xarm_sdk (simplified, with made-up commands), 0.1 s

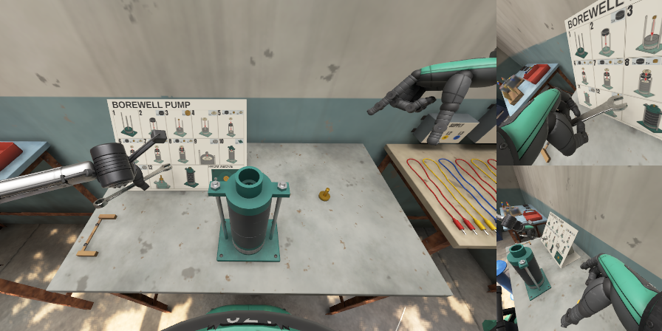R 406 -288 343, -31 45 -84, 82 57 1, 70, tips 15 -12 123, 16 101 125, 7 44 74, -10 41 66, -21 39 60. L 426 304 125, 14 -3 -99, -60 -80 -6, 5, tips 18 -32 107, 18 -59 109, 6 -45 64, -10 -43 58, -22 -41 52. Base. Head 0 45. Camera 99 0 554, 68 0 -74, 0 -100 0
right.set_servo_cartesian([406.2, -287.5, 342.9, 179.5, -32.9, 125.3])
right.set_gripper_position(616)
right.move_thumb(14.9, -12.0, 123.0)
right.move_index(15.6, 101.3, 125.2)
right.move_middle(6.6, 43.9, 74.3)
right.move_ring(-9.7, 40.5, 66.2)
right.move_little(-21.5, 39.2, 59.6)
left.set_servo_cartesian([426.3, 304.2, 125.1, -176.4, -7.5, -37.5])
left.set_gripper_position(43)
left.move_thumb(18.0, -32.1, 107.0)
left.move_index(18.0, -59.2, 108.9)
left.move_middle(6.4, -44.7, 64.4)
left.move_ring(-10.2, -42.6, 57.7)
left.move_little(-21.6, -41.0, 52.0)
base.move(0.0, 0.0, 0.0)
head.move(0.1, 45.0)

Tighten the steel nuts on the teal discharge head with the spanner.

right.set_servo_cartesian([405.9, -287.5, 343.0, 179.5, -32.9, 125.3])
right.set_gripper_position(613)
right.move_thumb(15.0, -12.3, 123.3)
right.move_index(15.5, 105.5, 123.4)
right.move_middle(6.6, 43.9, 74.1)
right.move_ring(-9.8, 40.7, 66.3)
right.move_little(-21.4, 39.4, 59.3)
left.set_servo_cartesian([405.6, 331.5, 111.8, -176.1, -7.9, -27.5])
left.set_gripper_position(0)
left.move_thumb(17.7, -35.4, 105.8)
left.move_index(19.1, -52.7, 105.3)
left.move_middle(6.4, -44.7, 64.5)
left.move_ring(-10.3, -42.7, 57.7)
left.move_little(-21.2, -41.0, 52.0)
base.move(-0.1, 0.0, 0.0)
head.move(0.0, 44.9)
